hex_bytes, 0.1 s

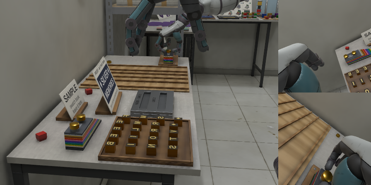R 149 350 1588, -1 100 1, -100 -1 5, 17, tips 24 31 133, 26 82 135, 9 56 80. L 61 124 644, 0 100 0, 100 0 5, 119, tips 22 14 152, 30 -130 154, 6 -130 154. Base. Camera 415, 0 34 94, 100 0 0

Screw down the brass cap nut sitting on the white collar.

7FF8078017F380C69FE018008008007F380780180080D810800800800800800800000800800800800800800800800800800800800
